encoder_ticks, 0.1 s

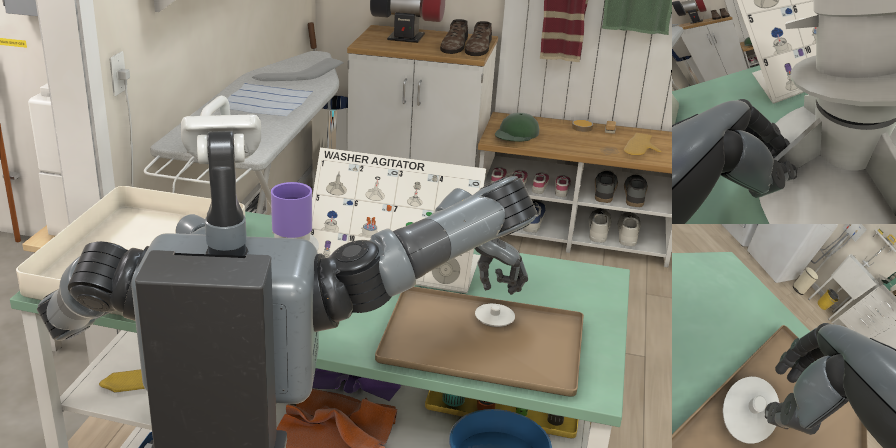R joints 95 84 -121 101 71 -77 132, 552 -509 92, 0 -1 -100, -3 -100 1, 36, tips 16 21 123, 26 73 125, 6 73 125, -13 40 67. L joints 31 38 -39 102 53 -54 37, 598 38 38, -16 -44 -88, -94 34 0, 0, tips 17 -38 123, 24 -54 124, 6 -54 124, -13 -54 120. Torso joints 612. Base. Camera -1220 -272 1161, 88 7 -46, 8 -100 1
3125,2999,674,3192,2851,1174,3546,36,16,21,123,26,73,125,6,73,125,-13,40,67,2406,2480,1600,3209,2649,1431,2468,0,17,-38,123,24,-54,124,6,-54,124,-13,-54,120,612,0,0,2048

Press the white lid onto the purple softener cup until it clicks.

3125,2998,674,3191,2852,1173,3544,36,16,20,124,26,73,124,6,73,125,-13,40,67,2406,2479,1599,3205,2649,1431,2468,0,24,-75,102,22,-28,110,6,-42,117,-13,-50,118,612,0,0,2048
